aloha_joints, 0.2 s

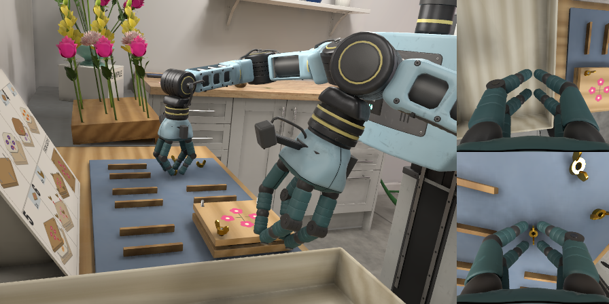R joints 62 71 -72 102 -101 83 16, 452 -359 29, 0 0 -100, -97 -25 0, 12, tips 19 -14 131, 19 14 131, -19 15 131, -19 -15 131. L joints 57 66 -50 127 -106 89 -35, 449 223 147, 31 -13 -94, -2 -99 13, 2, tips 19 9 131, 19 -9 131, -19 -9 131, -19 9 131. Torso joints 648. Base. Camera 674 623 376, -34 -90 -28, -94 33 9
[0.988, 1.153, -0.869, 2.218, -1.843, 1.546, -0.618, 0.02, 0.019, 0.009, 0.131, 0.019, -0.009, 0.131, -0.019, -0.009, 0.131, -0.019, 0.009, 0.131, 1.081, 1.239, -1.255, 1.780, -1.755, 1.454, 0.276, 0.11, 0.019, -0.014, 0.131, 0.019, 0.014, 0.131, -0.019, 0.015, 0.131, -0.019, -0.015, 0.131, 0.648, 0.000, 0.000, 0.000]

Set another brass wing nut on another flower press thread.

[0.988, 1.153, -0.869, 2.218, -1.843, 1.546, -0.618, 0.01, 0.019, 0.009, 0.131, 0.019, -0.009, 0.131, -0.019, -0.009, 0.131, -0.019, 0.009, 0.131, 1.080, 1.244, -1.255, 1.785, -1.754, 1.452, 0.277, 0.05, 0.019, -0.009, 0.131, 0.019, 0.009, 0.131, -0.019, 0.009, 0.131, -0.019, -0.010, 0.131, 0.648, 0.000, 0.000, 0.000]
